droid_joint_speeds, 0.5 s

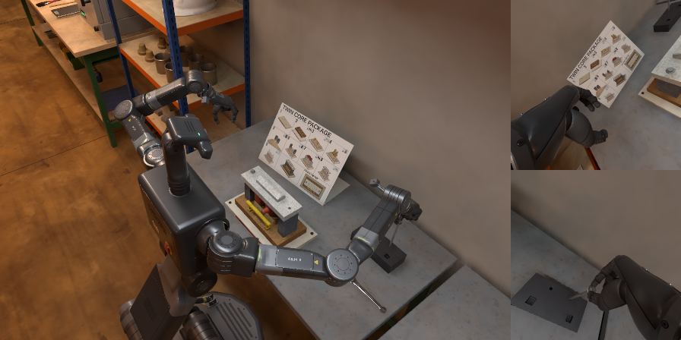R joints 80 42 -64 62 64 -67 16, 661 -346 1052, 0 0 -100, 100 2 0, 2, tips 15 33 124, 16 56 125, 7 43 69, -10 40 61, -21 40 55. L joints 95 90 -66 117 96 -78 11, 374 387 1166, 0 0 -100, -95 31 0, 47, tips 15 -16 125, 24 -78 126, 6 -77 126, -10 -40 66, -21 -39 60. Torso joints 341. Base. Camera -285 -828 2185, 40 60 -69, 83 -56 0

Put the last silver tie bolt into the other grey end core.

[0.09, -0.02, 0.03, -0.02, 0.01, -0.10, -0.03, 1.00, 0.000, 0.002, -0.001, 0.000, -0.002, -0.001, 0.000, 0.000, -0.006, 0.000, 0.002, -0.004, -0.001, 0.002, -0.004, 0.00, 0.00, 0.00, 0.00, 0.00, 0.00, 0.00, 0.51, 0.000, 0.000, 0.000, 0.000, 0.000, 0.000, 0.000, 0.000, 0.000, 0.000, 0.000, 0.000, 0.000, 0.000, 0.000, 0.000, 0.000, 0.000, 0.000]
